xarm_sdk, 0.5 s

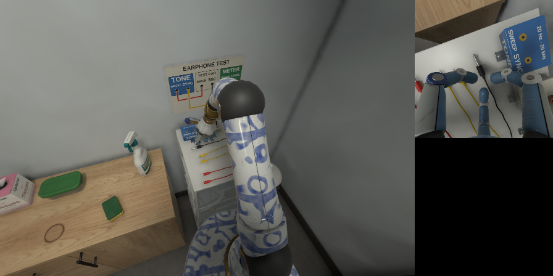R 575 85 51, 8 27 -96, 78 -61 -11, 26, tips 0 -21 133, 18 11 133, -18 10 132. Base. Head -9 48. Camera 18 139 693, 66 -10 -74, -16 -99 0
arm.set_servo_cartesian([575.4, 84.7, 51.2, -173.3, -15.1, 50.1])
arm.set_gripper_position(154)
arm.move_thumb(0.0, -20.8, 132.6)
arm.move_index(18.0, 10.7, 132.5)
arm.move_middle(-18.0, 10.5, 132.2)
base.move(0.0, 0.0, 0.0)
head.move(-8.9, 48.1)

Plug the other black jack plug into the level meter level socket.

arm.set_servo_cartesian([574.4, 82.3, 48.4, -160.2, -10.3, 29.3])
arm.set_gripper_position(155)
arm.move_thumb(0.0, -20.8, 132.5)
arm.move_index(17.8, 10.3, 132.5)
arm.move_middle(-18.1, 10.8, 132.2)
base.move(-0.1, -0.1, 0.0)
head.move(-9.1, 48.1)
